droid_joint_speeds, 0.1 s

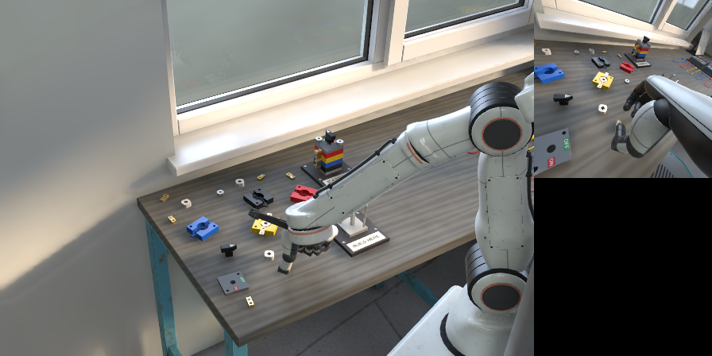R joints -31 4 132 -71 61 126, 510 100 31, 23 7 -97, 37 -93 2, 21, tips 24 37 154, 24 96 156, 9 62 106, -14 57 93, -30 55 84. Torso joints 348. Base. Camera -245 1021 1128, 54 -60 -59, -74 -67 0

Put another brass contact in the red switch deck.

[-0.03, -0.06, 0.12, -0.05, -0.12, 0.07, 0.85, 0.000, 0.000, 0.000, 0.000, 0.000, 0.000, 0.000, 0.000, 0.000, 0.000, 0.000, 0.000, 0.000, 0.000, 0.000, 0.000, 0.000, 0.000, 0.00]
